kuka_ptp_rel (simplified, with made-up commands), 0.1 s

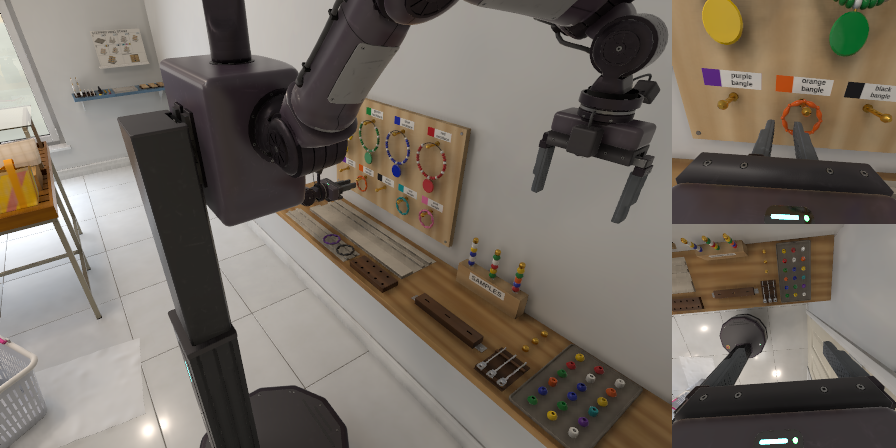R joints 4 139 -12 99 -74 47 100, 371 -505 522, 0 0 -100, 0 -100 0, 110. L joints 4 4 31 63 -33 17 -10, 608 390 144, 100 0 -5, 0 -100 0, 26. Torso joints 881. Base. Camera -215 -731 793, 48 71 -51, 82 -57 -2

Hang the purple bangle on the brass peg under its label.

R: PTP_REL {A1 -0.25, A2 0.05, A3 0.12, A4 -0.19, A5 0.02, A6 0.09, A7 -0.02}
L: PTP_REL {A1 -3.31, A2 -2.05, A3 1.07, A4 6.28, A5 -0.45, A6 -7.27, A7 0.47}
